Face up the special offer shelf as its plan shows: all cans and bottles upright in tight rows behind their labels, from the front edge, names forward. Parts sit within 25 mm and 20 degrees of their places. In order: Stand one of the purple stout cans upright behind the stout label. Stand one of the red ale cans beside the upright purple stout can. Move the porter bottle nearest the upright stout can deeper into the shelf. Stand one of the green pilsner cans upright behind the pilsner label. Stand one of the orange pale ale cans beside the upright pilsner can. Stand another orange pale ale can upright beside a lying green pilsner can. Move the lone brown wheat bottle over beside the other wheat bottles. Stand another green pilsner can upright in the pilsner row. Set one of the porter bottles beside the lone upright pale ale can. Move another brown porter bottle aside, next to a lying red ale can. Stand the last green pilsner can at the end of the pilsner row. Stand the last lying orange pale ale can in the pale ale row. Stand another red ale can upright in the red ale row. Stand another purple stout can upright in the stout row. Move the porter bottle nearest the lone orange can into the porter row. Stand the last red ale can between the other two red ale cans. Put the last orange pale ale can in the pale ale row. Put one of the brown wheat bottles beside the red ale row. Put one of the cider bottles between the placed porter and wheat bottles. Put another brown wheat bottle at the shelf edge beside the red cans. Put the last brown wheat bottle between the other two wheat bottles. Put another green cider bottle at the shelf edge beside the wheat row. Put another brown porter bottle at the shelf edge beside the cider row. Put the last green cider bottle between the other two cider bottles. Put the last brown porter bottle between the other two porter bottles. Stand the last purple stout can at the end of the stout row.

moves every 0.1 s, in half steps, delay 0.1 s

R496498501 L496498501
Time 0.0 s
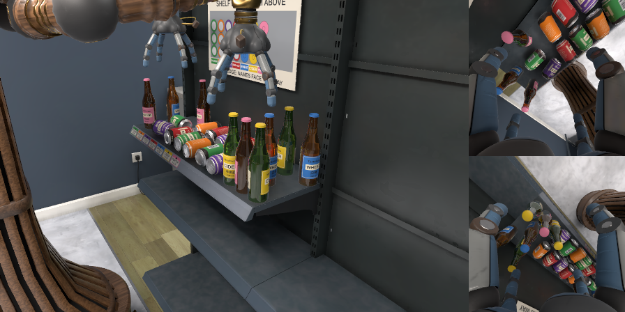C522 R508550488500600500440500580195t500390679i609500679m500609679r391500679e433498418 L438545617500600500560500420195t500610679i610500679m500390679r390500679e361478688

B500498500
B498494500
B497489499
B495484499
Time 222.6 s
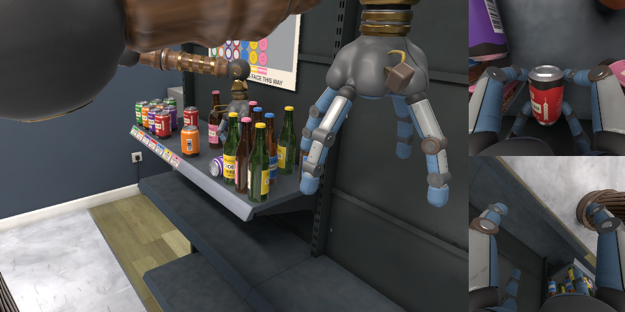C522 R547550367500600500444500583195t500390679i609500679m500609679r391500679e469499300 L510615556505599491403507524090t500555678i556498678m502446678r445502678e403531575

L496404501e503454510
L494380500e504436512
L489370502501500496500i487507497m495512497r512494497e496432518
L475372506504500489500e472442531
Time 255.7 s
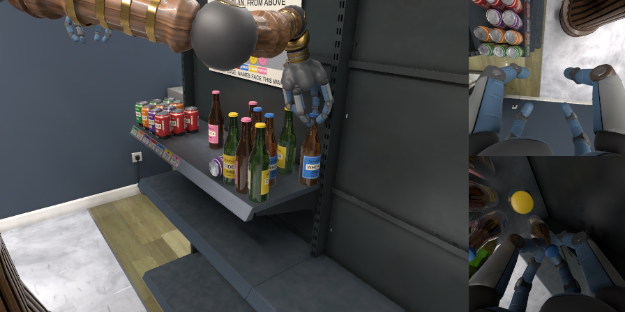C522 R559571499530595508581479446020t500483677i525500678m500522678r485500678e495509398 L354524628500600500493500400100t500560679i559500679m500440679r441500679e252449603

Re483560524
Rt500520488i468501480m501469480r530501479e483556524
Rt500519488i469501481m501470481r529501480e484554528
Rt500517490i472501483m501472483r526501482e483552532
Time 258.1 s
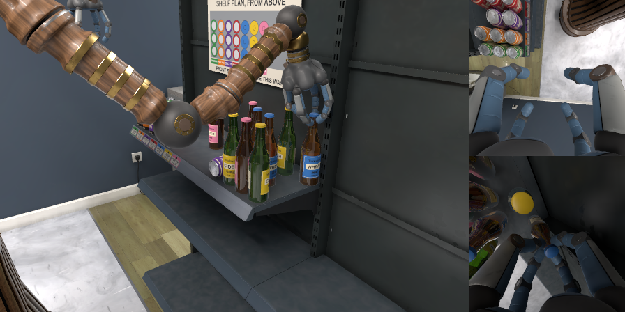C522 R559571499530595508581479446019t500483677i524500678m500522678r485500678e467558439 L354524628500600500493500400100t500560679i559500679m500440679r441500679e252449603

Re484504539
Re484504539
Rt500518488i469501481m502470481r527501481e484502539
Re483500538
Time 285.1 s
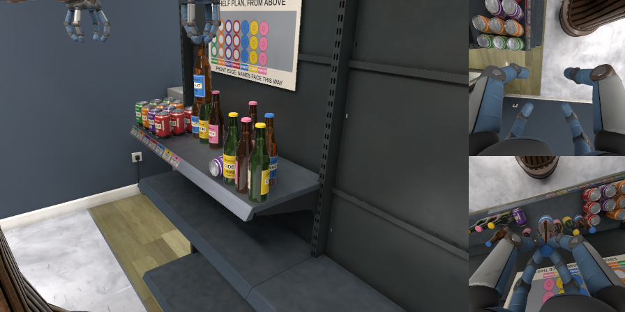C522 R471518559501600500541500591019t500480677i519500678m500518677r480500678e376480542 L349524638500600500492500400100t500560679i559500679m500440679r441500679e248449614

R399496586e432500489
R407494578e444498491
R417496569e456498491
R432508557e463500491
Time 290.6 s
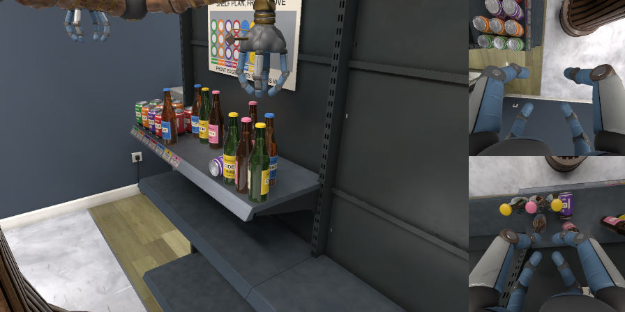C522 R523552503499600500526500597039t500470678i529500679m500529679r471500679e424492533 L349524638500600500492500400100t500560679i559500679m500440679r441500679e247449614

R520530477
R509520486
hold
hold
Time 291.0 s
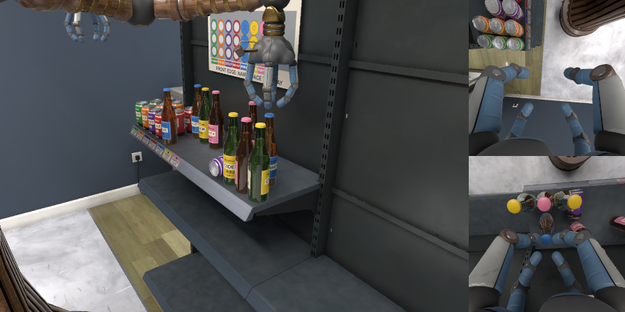C522 R528558498499600500525500597039t500470678i529500679m500529679r471500679e430496530 L349524638500600500492500400100t500560679i559500679m500440679r441500679e247449614

hold
R499514497
R499532496
R501546496
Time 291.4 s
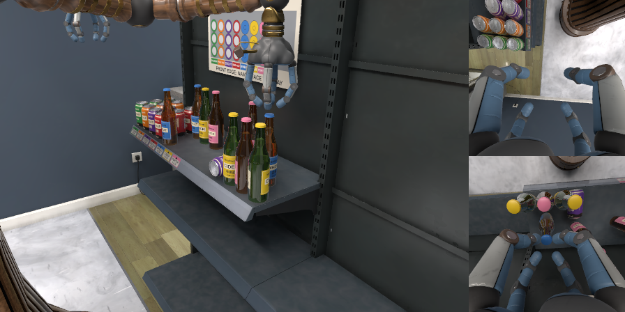C522 R527559498500600500525500597039t500470678i529500679m500529679r471500679e429497530 L349524638500600500492500400100t500560679i559500679m500440679r441500679e247449614

R501548496t500502500i497500500m500498500r502500500e497522497
R499534496t500508500i492500500m500492500r508500500
R497514497t500504500i495500500m500496500r504500500
R497504497t500504500i495500500m500495500r505500500
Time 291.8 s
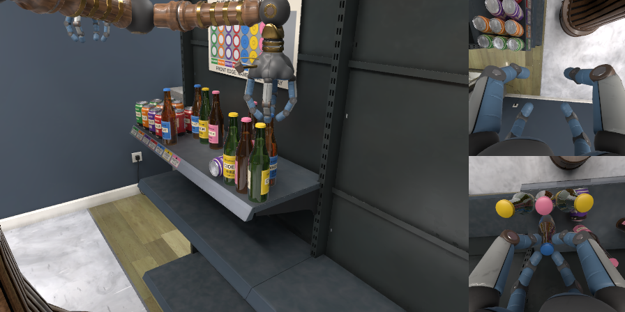C522 R528569498500600500525500597035t500473679i527500679m500527679r473500679e429501530 L350524638500600500492500400100t500560679i559500679m500440679r441500679e247449614

Rt500504500i495500500m500495500r505500500
Ri495500500
Rt500504500i494500500m500495500r501500500
Rt500499500i497500499m500500499
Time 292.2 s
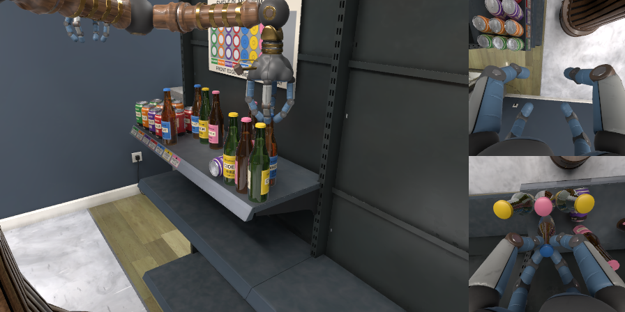C522 R527569498500600500525500597024t500479679i521500679m500522679r478500680e429502530 L349524638500600500492500400100t500560679i559500679m500440679r441500679e247449614

Rt500510494i484500491m500484491r517500491
Rt500521487i470500479m500469479r533500479
R499494497t500522486i468500477m500467478r534500477
R496474499t500519489i471500481m500471482r530500481
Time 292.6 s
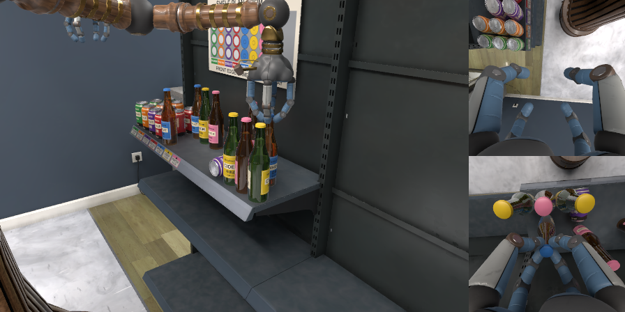C522 R527570498500600500525500597020t500481678i518500678m500520678r479500679e429502530 L349524638500600500492500400100t500560679i559500679m500440679r441500679e247449614

R495444502500504500500t500521487i468501478m500468479r534500478
R487404513500510500500t500524485i465501474m500464475r537500474e492450512
R477370524500514500500t500527482i461501470m500461471r540500470e486430516
R465362539500520500500m499461471e475426519
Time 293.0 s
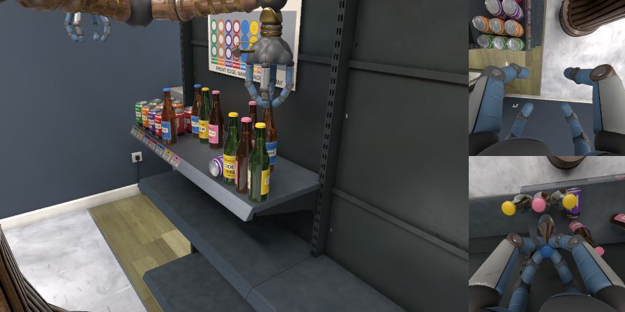C522 R526555501500600500530500595019t500481678i518500678m500520678r480500678e427496531 L350524638500600500492500400100t500560679i559500679m500440679r441500679e247449614

R457374551499528502500e464428519
R448414565499534502500e444424521 Le508502507
R440452577499540502500e426444523
R429478590500548500500e418482523
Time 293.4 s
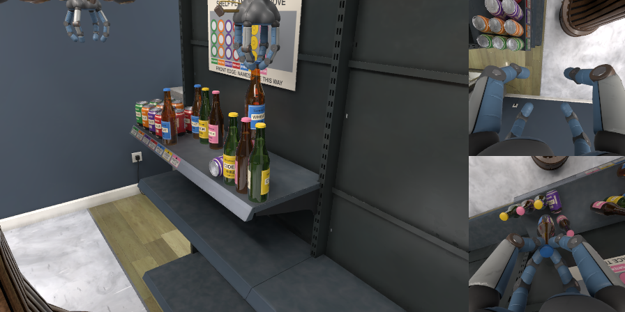C522 R515532514500600500551500586019t500481677i518500678m500520678r480500678e417479536 L349524638500600500492500400100t500560679i559500679m500440679r441500679e247450613

R422492598500554500500e415500519
R417496605501556503500e416506516
R414494608501556503500e416502511
R415494606502558501500e417498507
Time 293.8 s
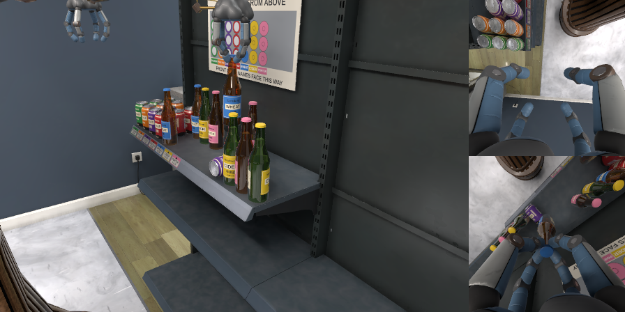C522 R498531537500600500582500558019t500481677i518500678m500520678r480500678e398478541 L349524638500600500492500400100t500560679i559500679m500440679r441500679e247449614

R413498605502558501500e425504504
R414492608502558501500e436498501
R415496606502558501500e443500499
R415496604502556501500e452498498
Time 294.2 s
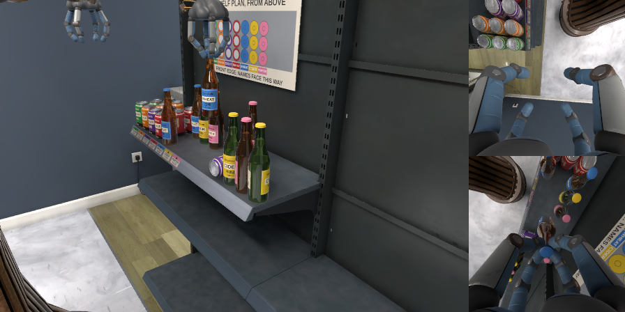C522 R479531562500600500599500516019t500481677i518500678m500520678r480500678e379478542 L349524638500600500492500400100t500560679i559500679m500440679r441500679e247449614

R419496601502554501500e461498497
R426494591502550501500e470496496 Le503502503
R435494579502544501500e478494497
R446494566502538501500e488492498 Le502500505
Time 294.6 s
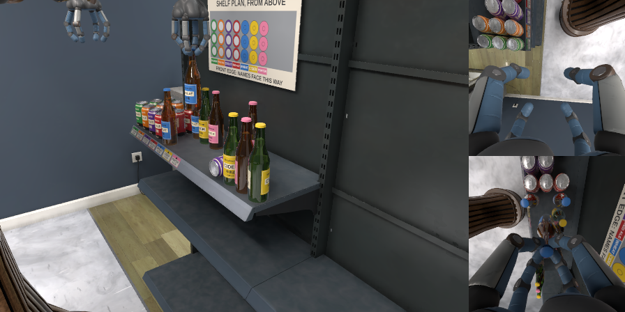C522 R461531585500600499597499476019t500481677i518500678m500520678r480500678e369478541 L349524638500600500492500400100t500560679i559500679m500440679r441500679e248449614

R456496553502530501500e492496497
R467492540504524501500e498492499
R476498528502518501500e504502501
R486500516502510501500e503500499
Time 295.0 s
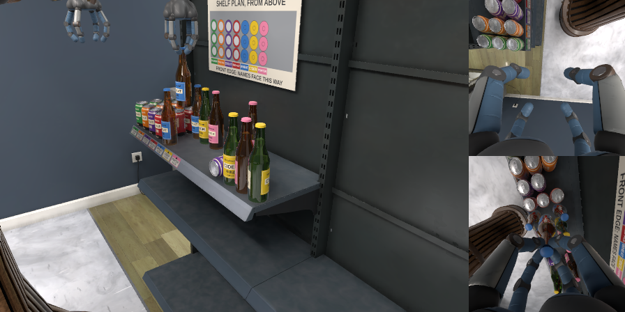C522 R452531597500600499589500455019t500481677i518500678m500520678r480500678e365478541 L349524638500600500492500400100t500560679i560500679m500440679r441500679e248449614

R492516504502504501500e504510501
R496534499e502522501
R499556496e504530501
R500586494e501550498
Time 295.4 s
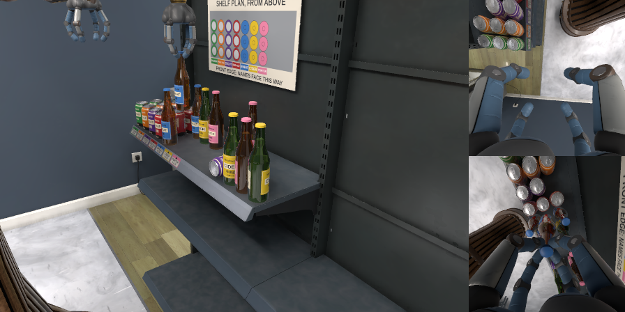C522 R451538599500600500588500452019t500481677i518500678m500520678r480500678e365479541 L349524638500600500492500400100t500560679i559500679m500440679r441500679e248448614

R499590497e504548499
R499592496e503550497
R499588496e506552496
R499566496e506538496
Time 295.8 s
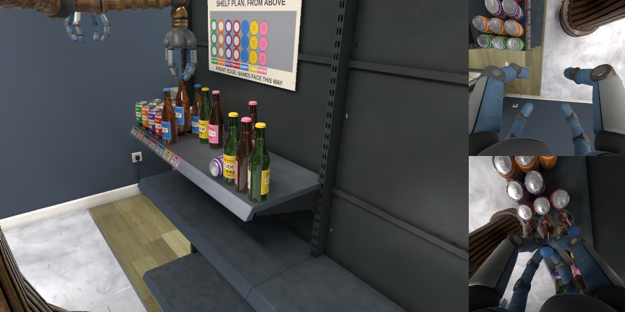C522 R451559599500600499588500452019t500481677i518500678m500520678r480500678e364491540 L349524638500600500492500400100t500560679i559500679m500440679r441500679e248449614

R498546493e505524498
R498522495t500526483m498461471
R499506497t500520488i469501479m498469480r532499479
Rt500507496i489500494m499489494r512500494
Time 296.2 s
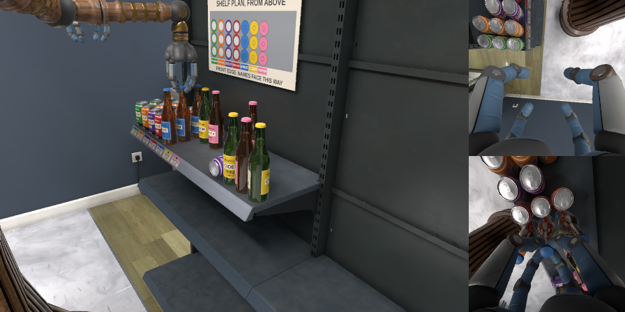C522 R451569599500600500588500452019t500481677i518500678m500520678r480500678e364497539 L349524638500600500492500400100t500560679i559500679m500440679r441500679e248449614

R499496496t500499500i501500500m500501500r499500500
Rt500499500i501500500
Rt500499500i501500500m500501500r499500500
Rt500498499i501500499m500501499r499500499
Rt500495499i506500499m500505499r496500499
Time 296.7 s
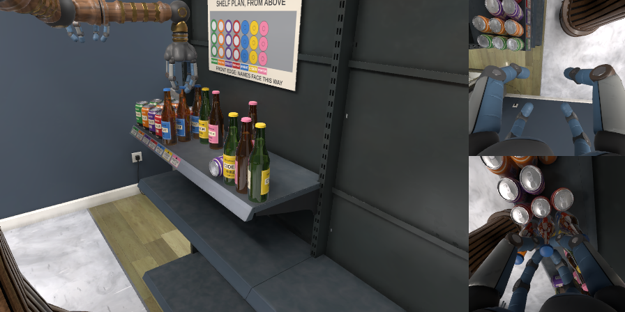C522 R451569599500600500588500452024t500478678i521500679m500522679r477500679e364497539 L349524638500600500492500400100t500560679i559500679m500440679r441500679e248449614

Rt500494500i508500500m500506500r495500500
Rt500494501m500505501
Rt500497501i503500501
R499498496t500500501
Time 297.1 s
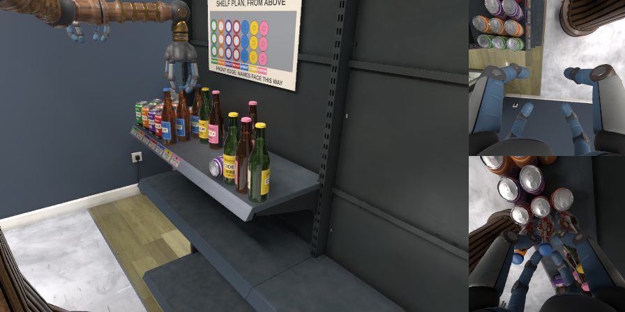C522 R451569599500600500588500452037t500471678i528500679m500527679r472500679e364497539 L349524638500600500492500400100t500560679i559500679m500440679r441500679e248449614

hold
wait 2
R499460496t500498500i502500500m500502500r498500500
R500424494
R503410484e501452504
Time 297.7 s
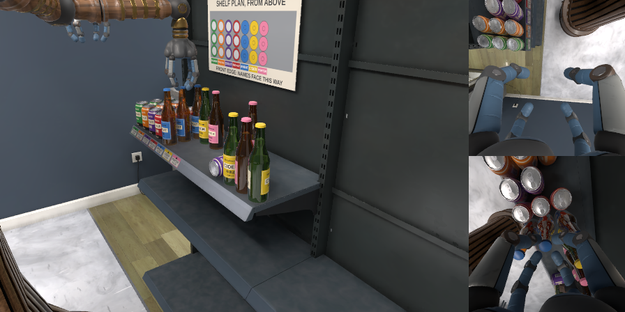C522 R451563599500600500588500452038t500471679i529500679m500528679r471500679e364496539 L349524638500600500492500400100t500560679i559500679m500440679r441500679e248449614

R510418470e506454506
R519448456
R529484440500498500500
R539498425
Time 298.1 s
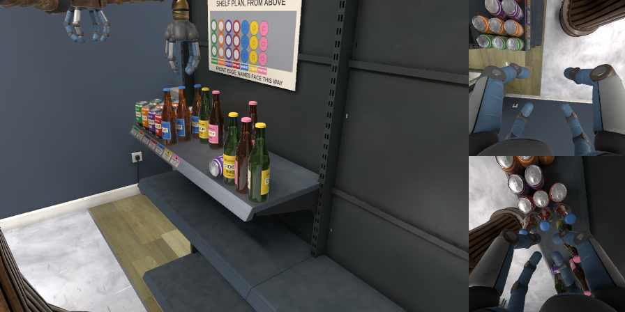C522 R454550592500600501588500452040t500470679i530500679m500529679r470500679e363487540 L349524638500600500492500400100t500560679i559500679m500440679r441500679e248449614

R547500408498498499500e512504502
R554500392498496499500
R558498380
R561498373497498501500e535506504
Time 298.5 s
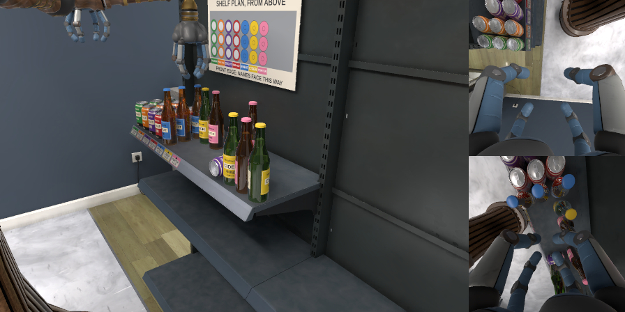C522 R465550571500600501589500454040t500470679i530500679m500530679r470500679e365489540 L349524638500600500492500400100t500560679i559500679m500440679r441500679e248449614

R561498371497496501500e543504504
R563500372e554512504
R563502372498498499500e564510503
R563498372498496499500e567506502
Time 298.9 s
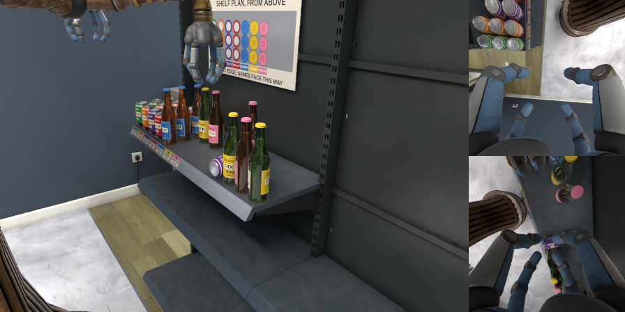C522 R479550543500600501590501456040t500470679i530500679m500530679r470500679e374491541 L349524638500600500492500400100t500560679i559500679m500440679r441500679e248449614

R561498373498496499500e577506499
R558498380e580506496
R552502393498498499500e574504494
R542510409
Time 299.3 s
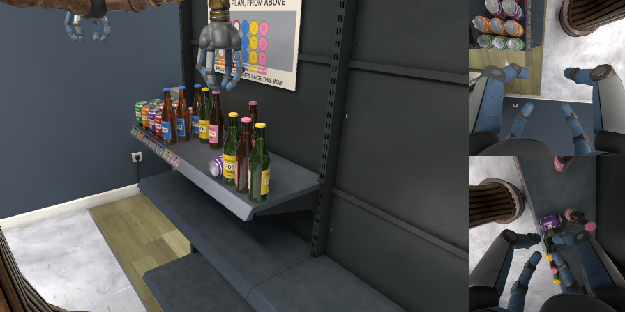C522 R493550516500600501591501459040t500470679i530500679m500530679r470500679e391491541 L349524638500600500492500400100t500560679i559500679m500440679r441500679e248449614

R534518425498498499500
R526528443
R518534460
R510526476
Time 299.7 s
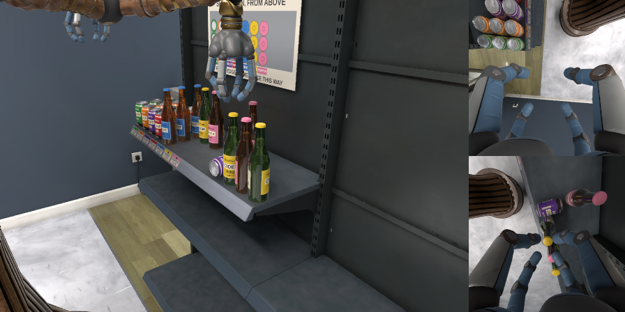C522 R500555502500600500592500460040t500470679i530500679m500530679r470500679e403494539 L349524638500600500492500400100t500560679i559500679m500440679r441500679e247449614

R505512487
R500504494
hold
hold
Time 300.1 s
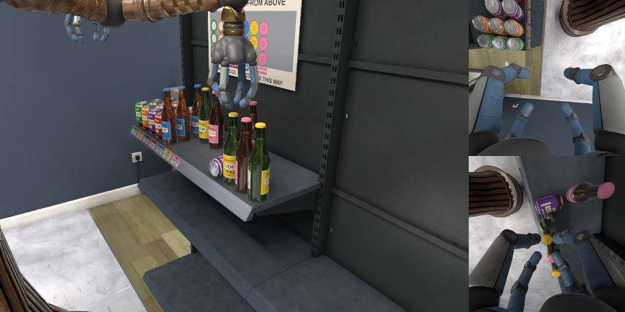C522 R501558500500600500592500460040t500470679i530500679m500530679r470500679e405497538 L349524638500600500492500400100t500560679i559500679m500440679r441500679e247449614

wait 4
R499500496
hold
hold
hold
R501514498
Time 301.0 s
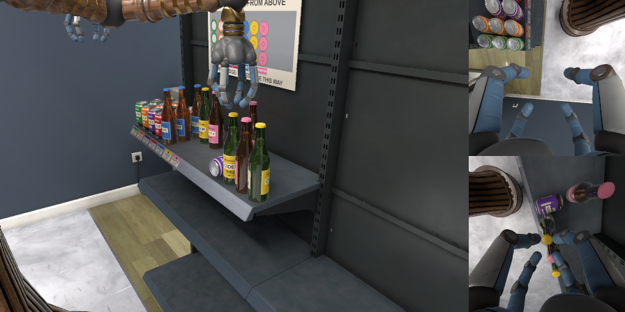C522 R501558500500600500592500460040t500470679i530500679m500530679r470500679e405497538 L349524638500600500492500400100t500560679i559500679m500440679r441500679e247449614

R501530498
R499544496e497520497
R499548496t500503500i497500500m500497500r503500500e497520497
R499534497t500509500i491500500m500492500r508500500
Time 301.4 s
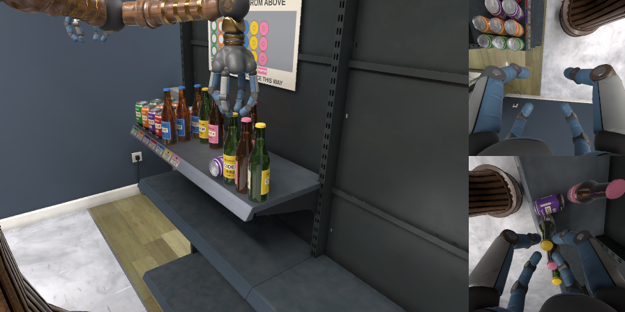C522 R501566500500600500592500460040t500470679i530500679m500530679r470500679e405500538 L349524638500600500492500400100t500560679i559500679m500440679r441500679e248449614

R499516496t500506500i495500500m500495500r505500500
Rt500506500i494500500m500495500r506500500
Rt500506500i494500500m500495500r506500500
R499498497m500495500
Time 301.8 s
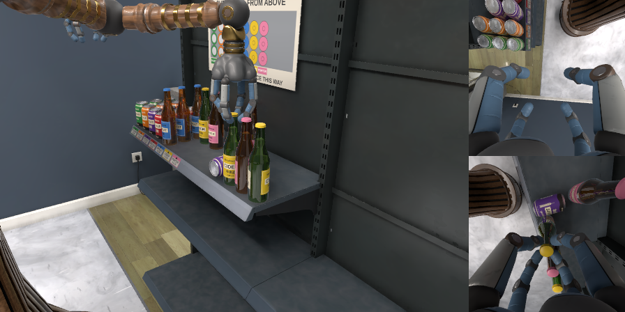C522 R501569500500600500592500460026t500478679i523500679m500523679r477500679e405503537 L349524638500600500492500400100t500560679i559500679m500440679r441500679e247449614

Rt500500499i494500499m500494499r506500499
Rt500507496i490500495m500490495r510500495
Rt500519489i475500484m500475484r525500484
Rt500529482i462500472m500463473r538500472
R499496497t500530480i459500469m500461470r541500469
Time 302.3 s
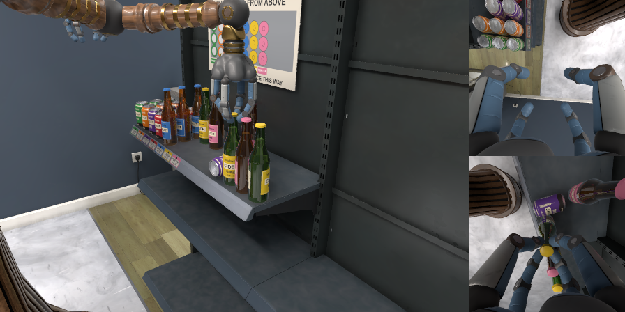C522 R501569500500600500592500460020t500480679i520500679m500520679r480500679e405503537 L349524638500600500492500400100t500560679i559500679m500440679r441500679e248449614

R499482496i460500469m500461470
R498464495
R494456492t500528481r540499470
R488456485500502500500
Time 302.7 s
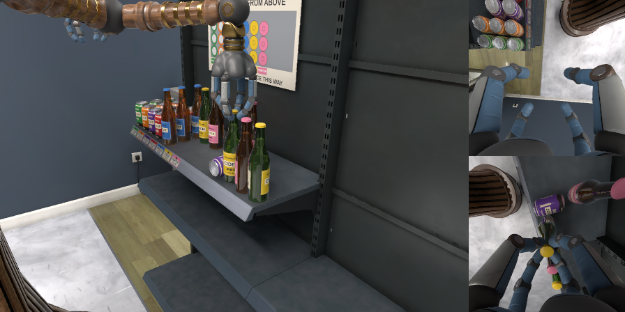C522 R501566500500600500592500460019t500481679i519500679m500520678r481500679e405501538 L350524638500600500492500400100t500560679i559500679m500440679r441500679e247449614

R479472476500504500500e492484504
R469488468500506500500e486492504
R455496465500510500500e475500504
R438496470499512502500e458506507
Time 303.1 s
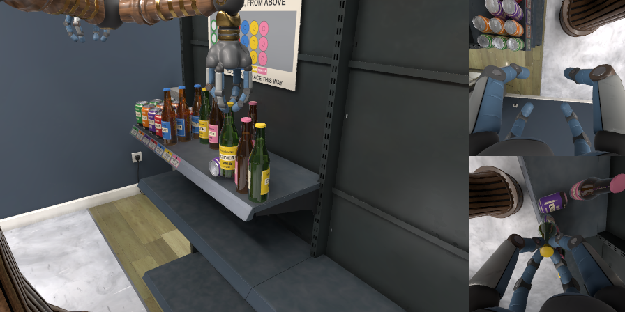C522 R497561495500600500590500457019t500481679i519500679m500520678r480500679e403498539 L349524638500600500492500400100t500560679i559500679m500440679r441500679e247449614

R422496494499514502500e432504508
R411496524500518500500e404496509
R415496562500520500500e388494506
R424496592499520502500e392490499
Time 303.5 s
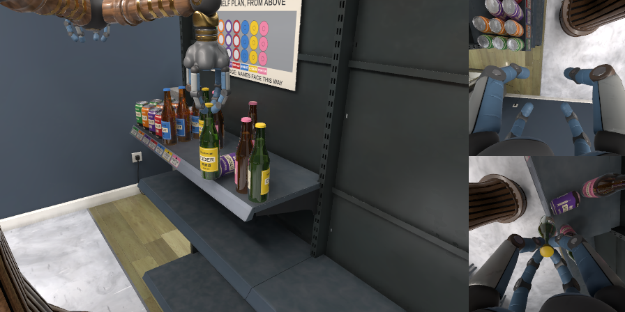C522 R481561495501600500585500447019t500481679i519500679m500520678r480500679e387499540 L350524638500600500492500400100t500560679i559500679m500440679r441500679e247449614

R436496607499522502500e398488495
R447496611499522502500e416484492
R455496611501522503500e433482492
R458496615502520501500e442484491
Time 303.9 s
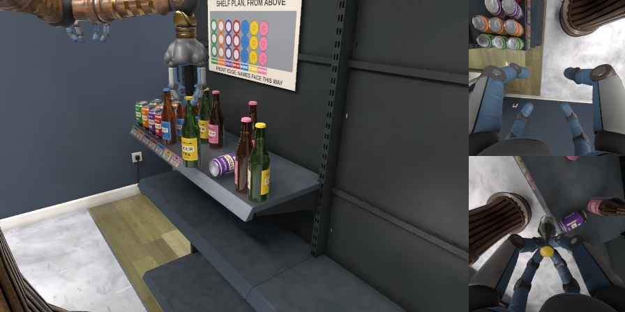C522 R466561518500600499575499434019t500481679i519500679m500520678r480500679e364497539 L349524638500600500492500400100t500560679i559500679m500440679r441500679e248449614

R460496615503520499500e448484491
R460494615503522499500e465488492
R462494610502520501500e472488495
R467494601502518501500e486488497
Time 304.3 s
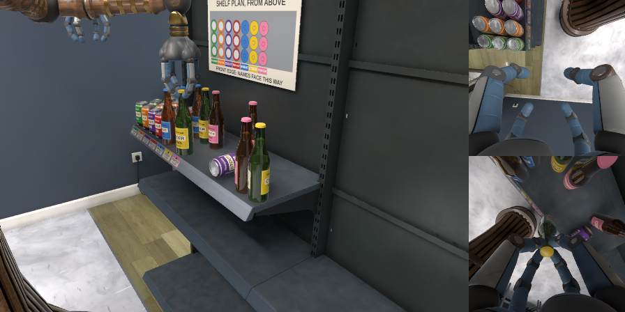C522 R457561545500600499562499422019t500481679i519500679m500520678r480500679e353494537 L349524638500600500492500400100t500560679i559500679m500440679r441500679e248449614

R474494588503516499500e490488499
R478494575504514499500
R480496559504512501500
R485496543502508501500
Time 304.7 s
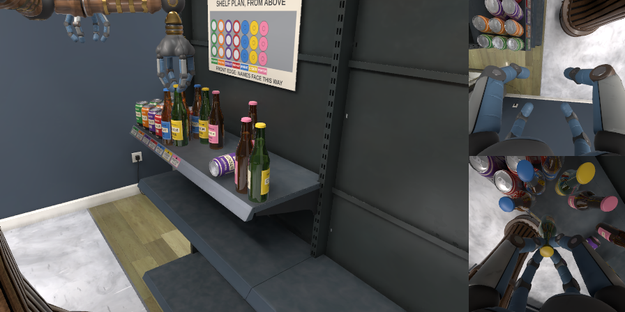C522 R450561566500600499552499414019t500481679i519500679m500520678r480500679e350492537 L349524638500600500492500400100t500560679i559500679m500440679r441500679e248449614

R490506530503506499500
R492518516503504499500
R494530506
R498532499e504512499
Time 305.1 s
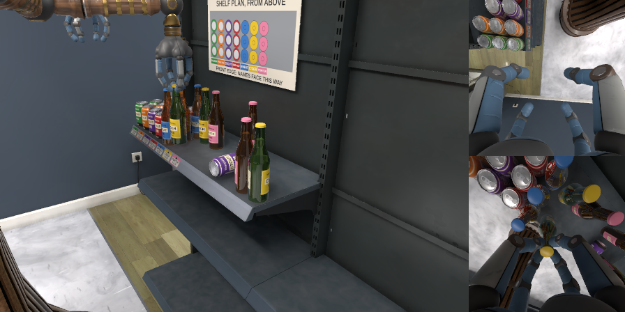C522 R448564574500600500547500412019t500481678i519500679m500520678r480500679e350493537 L349524638500600500492500400100t500560679i559500679m500440679r441500679e248449614

R501520496
R499508496t500522487i469499479m500469480r532499479
Rt500508496i489500494m500489494r512500494
R499496496t500499500i501500500m500501500r499500500
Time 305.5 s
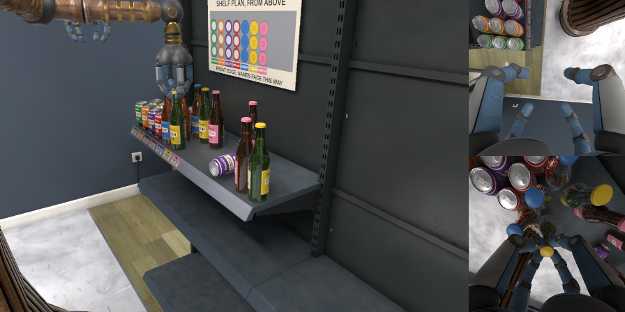C522 R448570575500600500547500412019t500481679i519500679m500520678r480500679e350496536 L349524638500600500492500400100t500560679i560500679m500440679r441500679e248449614

Rt500499500i501500500m500501500r499500500
Rt500498499i501500499m500501499r499500499
Rt500498499i501500499m500501499r498500499
Rt500495499i505500499m500505499r495500499
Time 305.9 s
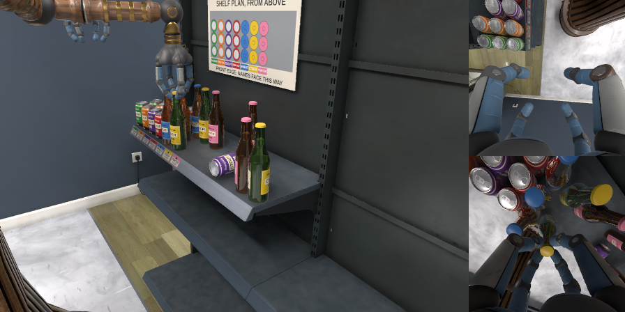C522 R448569574500600500547500412024t500479679i522500679m500522679r478500679e350495536 L349524638500600500492500400100t500560679i559500679m500440679r441500679e248449614

Rt500494500i507500500m500507500r494500500
Ri505500500
Rm500502501
hold
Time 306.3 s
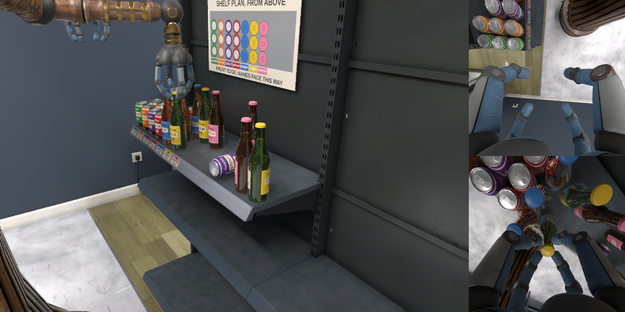C522 R448569574500600500547500412036t500473678i527500679m500528678r473500679e350495536 L349524638500600500492500400100t500560679i559500679m500440679r441500679e248449614

hold
R499462496t500498500i502500500m500501500r498500500
R500424494
R507410486500504500500e506452506
